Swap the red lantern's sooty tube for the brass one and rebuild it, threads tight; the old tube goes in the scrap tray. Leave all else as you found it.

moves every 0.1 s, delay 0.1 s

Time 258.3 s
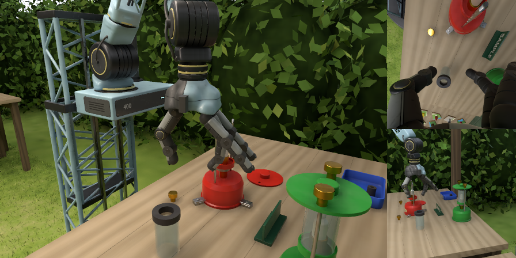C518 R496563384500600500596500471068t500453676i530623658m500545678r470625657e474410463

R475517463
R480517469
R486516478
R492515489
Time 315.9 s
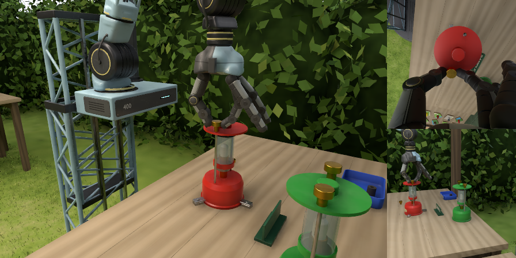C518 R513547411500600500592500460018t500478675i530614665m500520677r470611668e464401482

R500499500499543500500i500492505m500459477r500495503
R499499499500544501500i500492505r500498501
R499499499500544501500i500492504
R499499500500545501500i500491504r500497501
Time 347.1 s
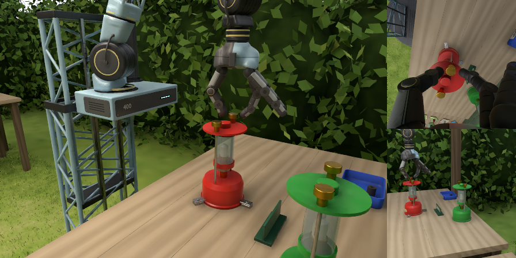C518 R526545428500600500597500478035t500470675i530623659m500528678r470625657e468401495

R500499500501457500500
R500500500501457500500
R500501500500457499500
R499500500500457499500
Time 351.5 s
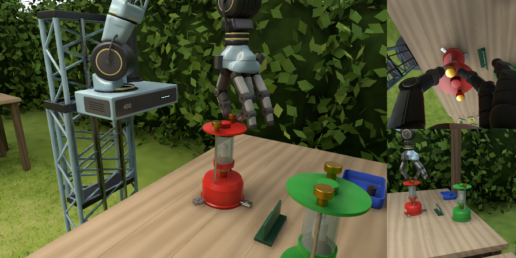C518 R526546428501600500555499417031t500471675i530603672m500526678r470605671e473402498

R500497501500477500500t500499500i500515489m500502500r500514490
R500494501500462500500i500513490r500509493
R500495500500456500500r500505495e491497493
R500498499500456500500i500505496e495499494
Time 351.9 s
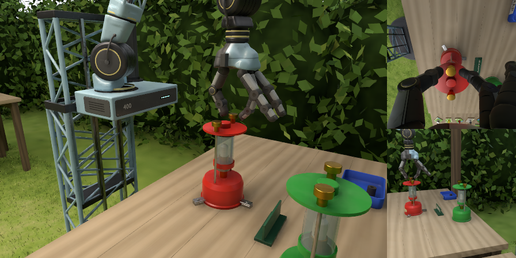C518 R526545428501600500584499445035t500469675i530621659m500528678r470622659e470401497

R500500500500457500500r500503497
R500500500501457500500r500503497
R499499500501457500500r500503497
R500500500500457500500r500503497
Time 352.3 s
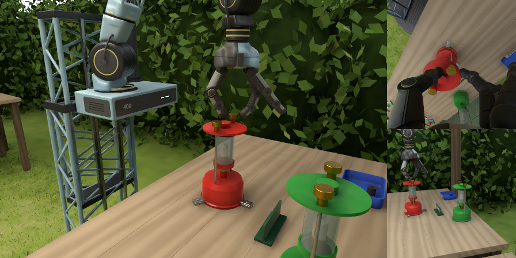C518 R526545428500600500600500509036t500469675i530625657m500528678r470620661e467400493

R500500501500457500500r500503497
R500500501500457500500r500506494
R500500500500457499500
R500500500501458499500
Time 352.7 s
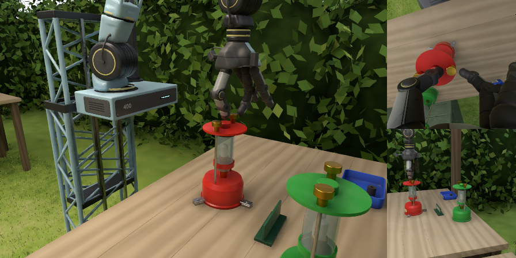C518 R526545429500600500573500568036t500469675i530625657m500528678r470618663e465400490

R499500500500458500500e498500496
R500500500500457500500
R500501501500457500500
R499502499500457500500
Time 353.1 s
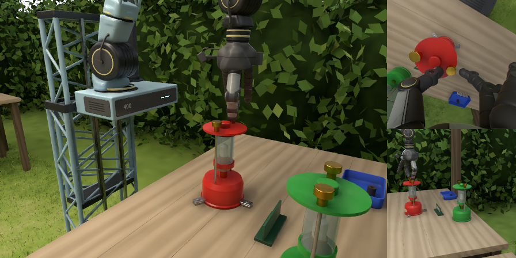C518 R526545429500600500516500599036t500469675i530625657m500528678r470619662e463400488

R500503499501457499500t500503500m500496500
R500503500501457499500t500504500m500495500
R499503500500461500500m500495500
R500501500500477500500t500504500m500495500
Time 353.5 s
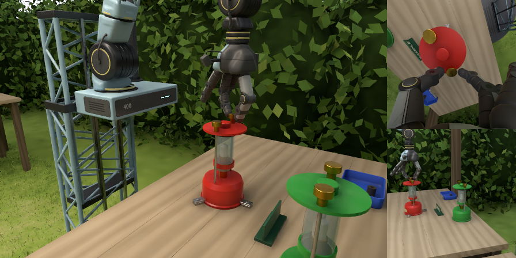C518 R526546428500600500459499591031t500471675i530625657m500525678r470619662e461400485

Rt500504500m500495500
R500500500t500504501m500495500
Rt500504501m500500499
R500500500500504500500t500499500m500497499
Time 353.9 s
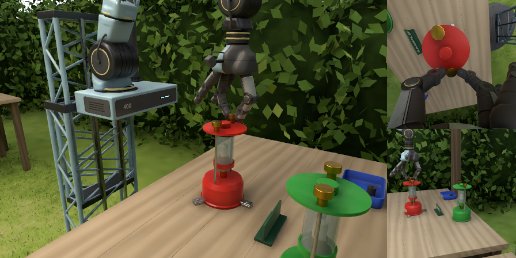C518 R526546429499600500442499581023t500475676i530625657m500521679r470619662e461400484

R500500500500520500500t500511495i500496503m500480492r500503497e504500506
R500500500499536500500t500521490i500493506m500465483r500499500
R501500500499543500500t500527487i500492506m500457476r500496503
R501500499500544500500i500492506r500496503
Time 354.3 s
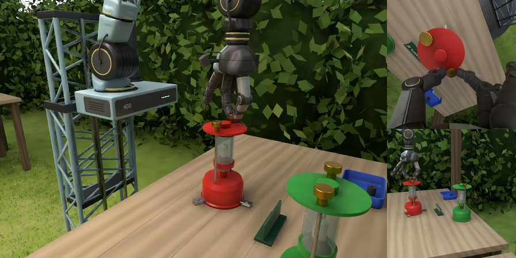C518 R526546429500600500467500594019t500477675i530621660m500520678r470617664e462400486

R501499499500543500500i500492506r500497502
R501499500500543501500t500526488i500492505r500498501
R501499499500543501500i500492505r500499500
R501499499499543500500i500492505m500459477
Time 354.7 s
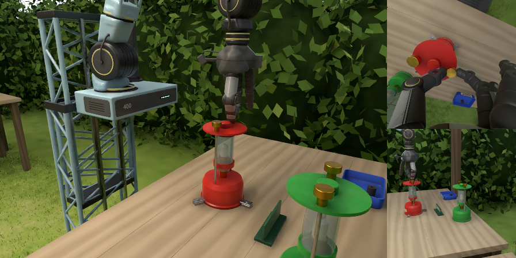C518 R526546429499600501540499592018t500478675i530610668m500519677r470606672e464400488

R501499499499543500500i500492505
R501499499500543500500i500492505r500505497e507501509
R501499499500543500500i500491504
R500499499499543501500
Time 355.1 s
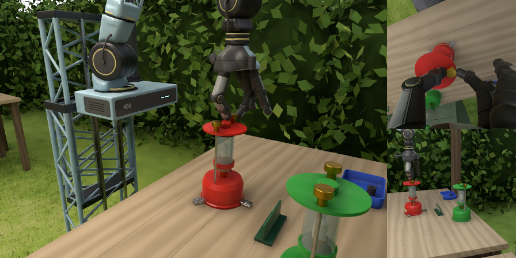C518 R526546429500600501588499548018t500478675i530600674m500519677r470604673e466400490

R500499499499543501500
R500499499500543500500
R500499499500544500500
R500500499500545501500e510503511
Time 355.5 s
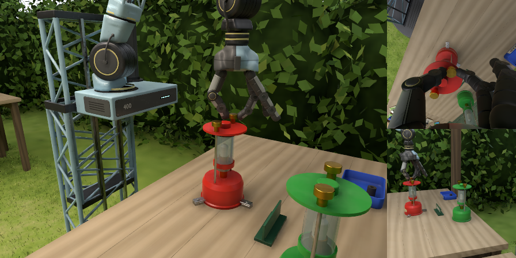C518 R526546429501600501600499492018t500478675i530595676m500519677r470608670e469401493

R500499499500545501500t500515494m500476490
R500499499499545501500t500501500m500497500
R499500499500540501500t500499500m500501500
R499500499500524500500
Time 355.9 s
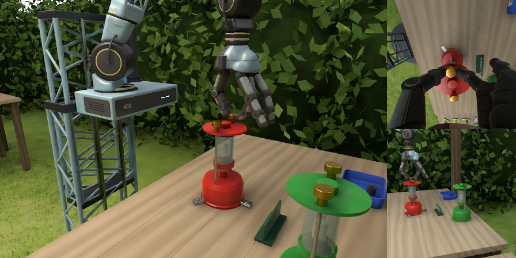C518 R526546428501600500572500430020t500476675i530595676m500519678r470608670e472402498

Rt500500499m500500499
R500500500m500501499
Rt500497500i500502499m500505500r500501499
Rt500494500i500514493m500507500r500508494
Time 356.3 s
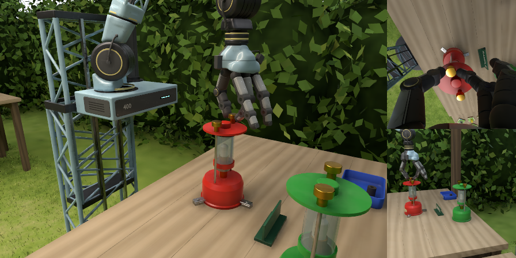C518 R526546428501600500555500417024t500474675i530595676m500522677r470608670e473402499

Rt500493501i500517491m500506501r500507495
R500499500500496500500t500497500i500520488r500514489
R500497500500478500500i500516488
R500494500500461500500t500501500i500512491r500509493
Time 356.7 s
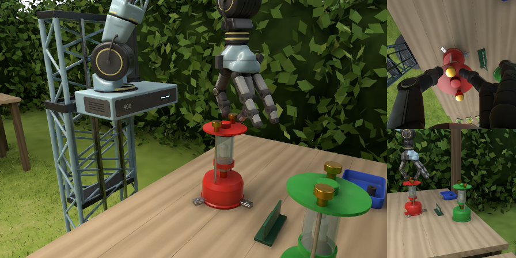C518 R526546428501600500561500421036t500469676i530615665m500528678r470615665e473402499

R500495500500455500500r500509492e491497493
R500498501500454500500i500503497r500505496e494498493
R500500501500455500500r500503497
R499500500501457500500i500501499
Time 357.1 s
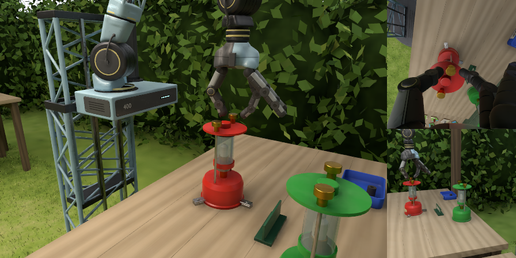C518 R526545428500600500597500477035t500470676i530623659m500528678r470623658e469401496

R499500500501457500500i500505496r500501499
R501500500500457500500i500505496r500501499
R500500500500457499500
R500500500500457499500
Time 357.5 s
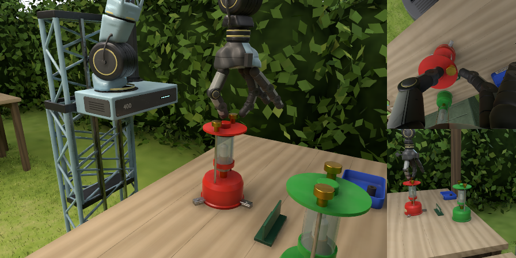C518 R526545428500600500594500535035t500470676i530625657m500528678r470624657e466400492

R499500500500457500500
R500500500500457500500e498500497
R500500500500457500500
R500500500500457500500
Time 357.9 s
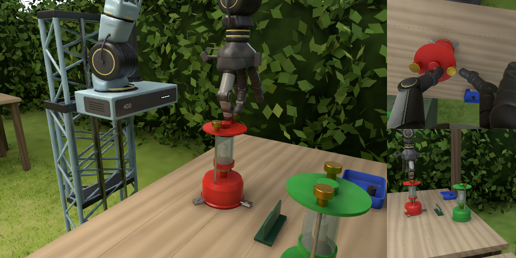C518 R526545428500600500545500589035t500470676i530623658m500528678r470624657e464400489

R500501500501458500500
R500502500501458500500m500499500
R500503500500457499500t500503500m500496500
R499503500500457499500t500504500m500495500
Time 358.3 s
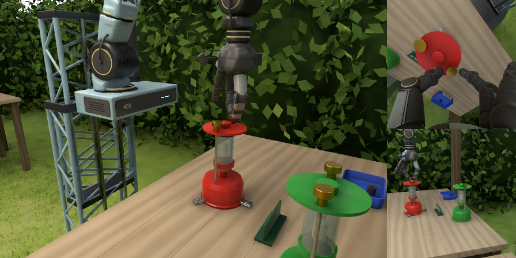C518 R526545429499600500482500598035t500470676i530623658m500528678r470624657e462400487

R499503500500462500500t500504500m500495500
R500502500500479500500t500504500m500495500
R500500500500494500500t500504500m500495500
R500499500t500504501m500499500
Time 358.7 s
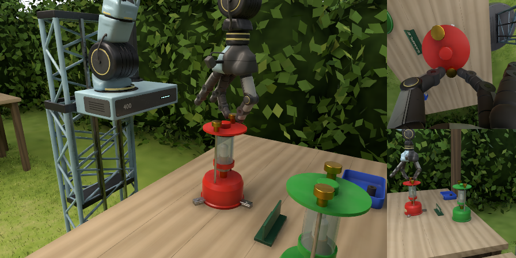C518 R526547429499600500441500581024t500474675i530623658m500522678r470624657e461400484

Rt500501501
Rt500507497i500500499m500487495r500498502
R500500501500501500500t500517493i500497503m500470487r500493506
R500500500500513500500t500526487i500494505m500457476r500493506
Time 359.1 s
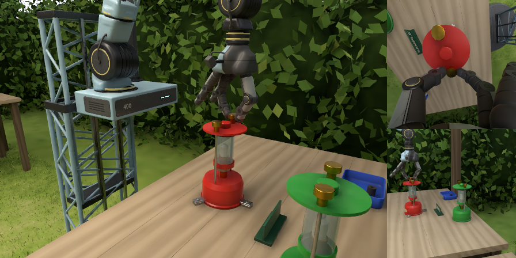C518 R526546429499600500442500581020t500477676i530621660m500521678r470623658e461400484

R500499500500531500500t500526487i500492506r500492506
R500499500500541500500t500527487i500492506m500458476r500492506e506501508
R500499500500543500500i500492506r500492506
R501499500500543500500i500492505r500492505
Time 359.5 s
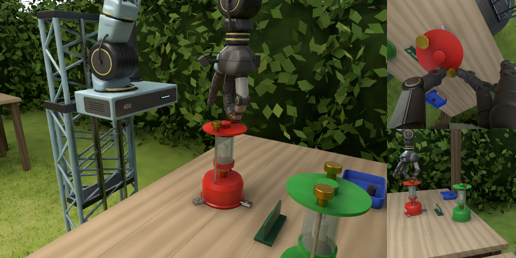C518 R526547429500600500485500599018t500478675i530613667m500519677r470613666e463400486

R500499499499543500500m500458477r500492505
R501499500499543501500r500492505
R501499500500543501500i500495503r500492505
R500500499500544500500i500494503r500493504
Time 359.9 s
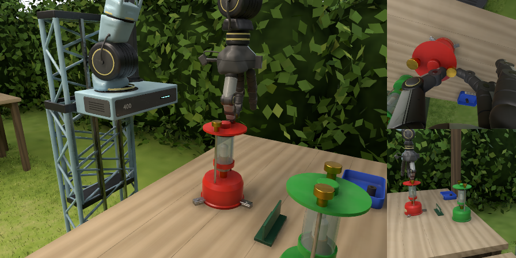C518 R526547428500600500548500588018t500478675i530606671m500519677r470604672e465400488

R498500500499544500500
R496499502500544501500i500496502e506501510
R496499504500544501500i500496502e507501511
R495500506500544501500e505501510
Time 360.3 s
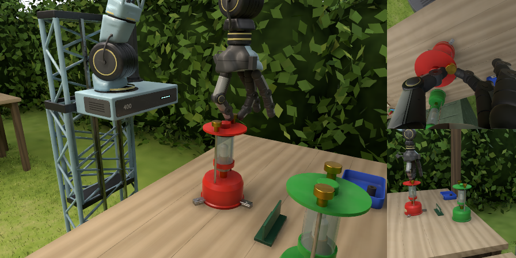C518 R527547426501600500592499540012t500479674i530599675m500515677r470598675e468401491

R495500509501535501500e503500507
R497500510501517501500e501500505
hold
Rt500523489i500498500m500467480r500499500
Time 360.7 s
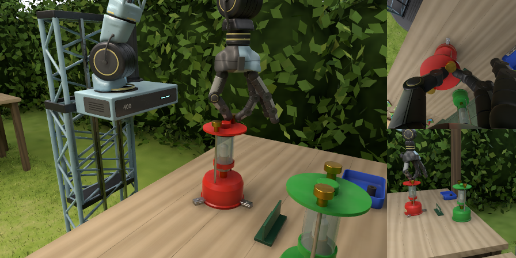C518 R526547425501600499600499501007t500481674i530597676m500511675r470598675e470401493

hold
R499499513
Rr500497501
R498499513502491501500t500512495m500482491r500499500
R498499513502474501500t500501500m500499500r500501500
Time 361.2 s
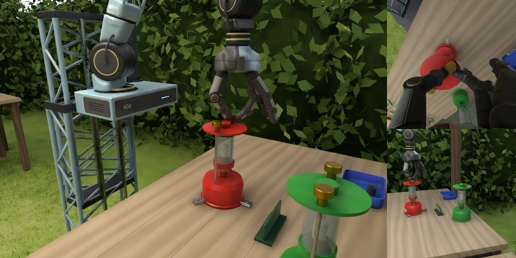C518 R526547425501600499600499501007t500481674i530594676m500511675r470597675e470401493

R498500512501471501500t500499500m500499500
R498500510501483501500m500498499
Rt500500499m500496498
Rt500501499m500496498
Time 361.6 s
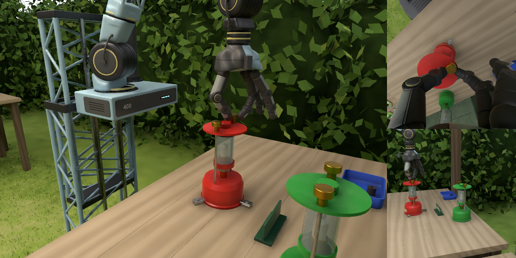C518 R527546427501600500595500531017t500478675i530595676m500518677r470598675e468401492

R497501505t500498499i500502499m500499498r500501499
Rt500494500i500516492m500506499r500514492
Rt500492500i500520489m500508499r500520487
Rt500493501i500516490m500509501r500519487
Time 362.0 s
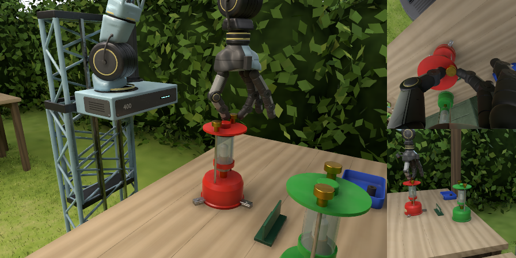C518 R526546428500600500595500532024t500474675i530599674m500521677r470601674e468401492

R500498500500490500500t500497501i500514490m500505501r500514490
R500495500500474500500t500501501i500511492r500509493
R500495501500463500500i500508494m500499501
R502498498500459499500r500502498
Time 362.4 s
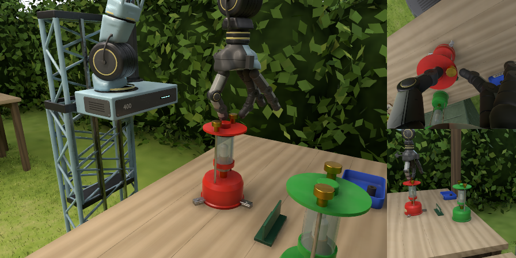C518 R526546428500600501591500542037t500468676i530619662m500529677r470621660e466400491

R501503497500457500500t500502500i500501498r500501499
R500505500500458500500t500505500m500495500
R500506501501468499500m500495500e501501496
R501505501501485499500t500504501m500495500
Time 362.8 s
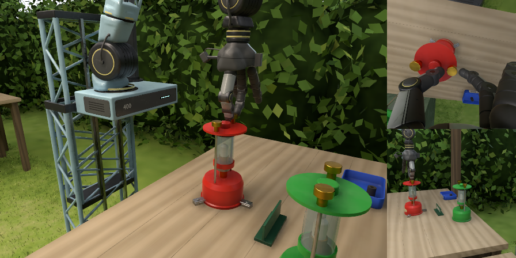C518 R526545428499600500542501591031t500472675i530621660m500527678r470624657e464400488

Rt500503501m500495500
R499500500500500500500t500498501m500495500
R499501500t500498500m500495500
R499501500500510500500t500510496i500504497m500485494r500497502
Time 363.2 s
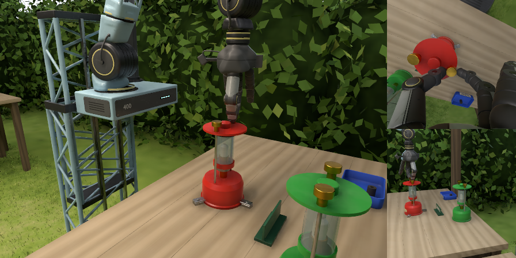C518 R526546428500600500530500596022t500476676i530619662m500522679r470624657e464400488

R499501500500526500500t500521491i500501500m500470485r500493506
R499501500500528500500t500530486i500496503m500459476r500493506
R499500500500516500500t500528487i500491507m500460477r500492506
Ri500492506r500492506
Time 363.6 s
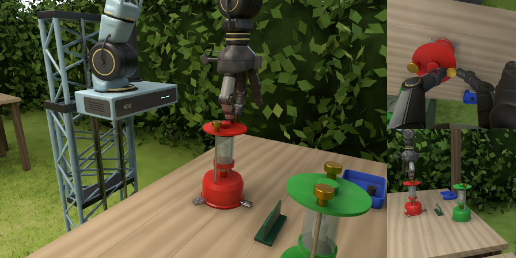C518 R526547428500600500554500584018t500478675i530619662m500519677r470619662e465400489

Ri500496503r500492506
Ri500498501r500492505
Rr500492505
Rr500492505
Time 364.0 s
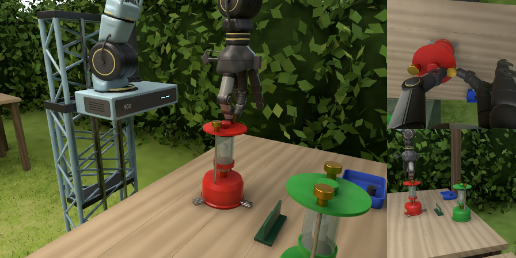C518 R526547428500600500557500582018t500478675i530609670m500519677r470609669e465400489

R499500500500511500500i500496502r500492504
R499500500500527500500i500495503
R499500500500529501500i500494503r500496502
R498500502500517501500i500495503m500460478r500495502
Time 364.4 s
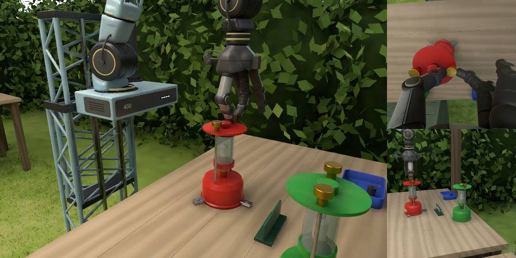C518 R527547428500600500571500571018t500478675i530605672m500519677r470599674e466401490

hold
Rt500527488i500496502
Ri500498501
hold
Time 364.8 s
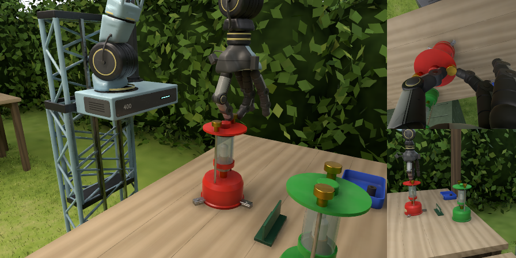C518 R527547427500600500580500560017t500479675i530599675m500519677r470594676e467401490

Ri500499500
R497500503500496500500t500514495i500499500m500479491
R497500503500488500500t500499500i500501500m500499500
R497500503501487500500i500501500m500501500
R497500503501493501500
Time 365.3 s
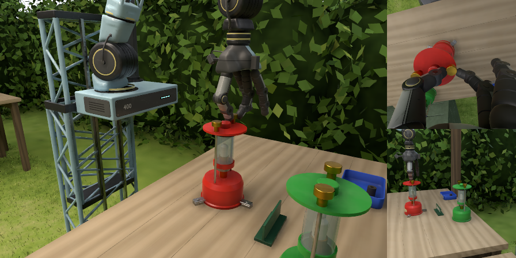C518 R527546428501600500576500565018t500478675i530598675m500519677r470594676e466401490

Rt500499500
Rt500499500m500499500
Rt500496500m500502499
Rt500496500
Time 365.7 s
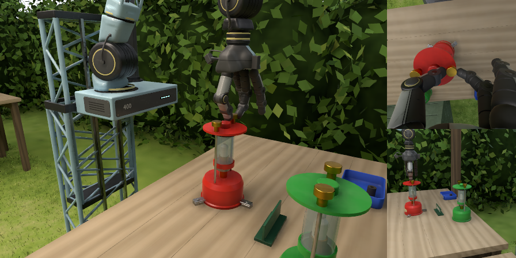C518 R526546428500600500570500572022t500476675i530599675m500522678r470594676e466401489

Rt500495500
R499495501t500494500i500501499m500502500r500502499
R499486500t500492501i500513492m500503501r500515492
R497478496500505500500i500515490m500504501r500517491
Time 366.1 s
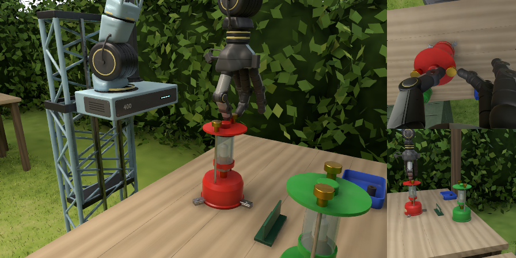C518 R526545428500600501570500572029t500472674i530600675m500524677r470596676e465400490

R493474490500513500500t500498501i500516489r500516490
R487477481500521500500t500501501i500514489r500515490
R479483470499528500500i500511492r500512491
R476493466499530500500r500509493e502501497
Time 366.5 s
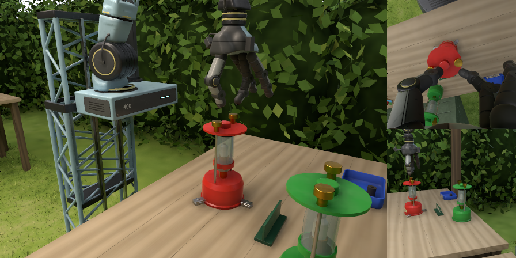C518 R522535422500600500585500553035t500469676i530619661m500527678r470618662e459398491

R479504470500527500500i500503498
R486512480500520501500i500501499r500504496
R492515489499513501500r500502498
R497513496499506500500r500502498
